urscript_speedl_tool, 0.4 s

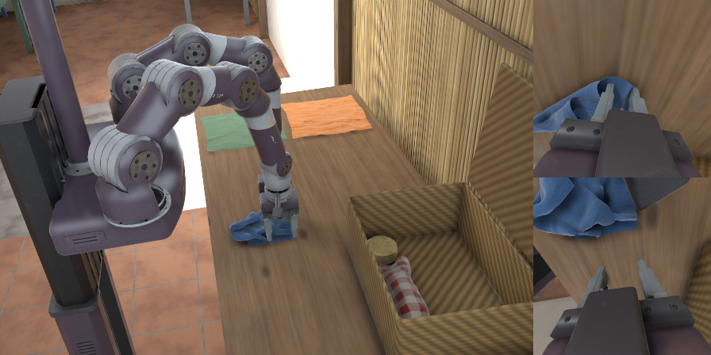R -31 937 1166, 0 100 0, 99 0 14, 56. L -45 998 1352, 0 100 0, 99 0 14, 30. Base. Camera 1011, -4 54 84, 100 8 0

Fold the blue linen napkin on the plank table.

speedl(in_tool([0.000, 0.000, 0.000, 0.00, 0.00, 0.00]), a=5) # right
rq_move(102) # right
speedl(in_tool([-0.001, -0.001, 0.000, 0.02, 0.01, 0.00]), a=5) # left
rq_move(181) # left
set_base([0.000, 0.000, 0.000])
